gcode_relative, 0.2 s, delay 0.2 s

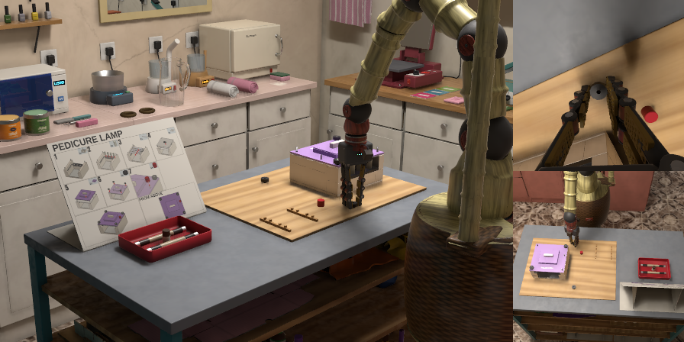R 478 -121 33, 1 0 -100, 48 88 0, 25. Base. Camera -692 1731 844, 61 -73 -31, -77 -64 0

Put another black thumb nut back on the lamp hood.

G91 G1 X0.9 Y-7.5 Z39.3 A0.0 B-0.2 C12.0 S19.2
